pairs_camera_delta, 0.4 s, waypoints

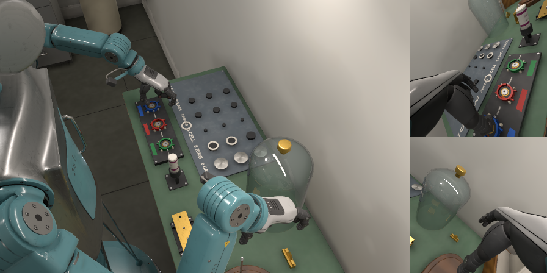R 132 187 792, 4 63 77, 94 -28 18, 96, tips 15 -12 123, 21 106 124, 4 106 125. L -144 -105 1256, 4 63 77, -99 -9 12, 40, tips 16 -8 120, 15 -84 118, 6 -44 74. Base. Camera 955, -4 -63 -77

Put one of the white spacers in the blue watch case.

R: position x=+0 y=+0 z=+0 | L: position x=+36 y=+19 z=-11 rotation rx=+0.4 ry=+6.2 rz=+7.8 grip=-14 thumb thumb_x=+0 thumb_y=-10 thumb_z=-13 index index_x=+1 index_y=+11 index_z=-10 middle middle_x=+0 middle_y=+0 middle_z=+0
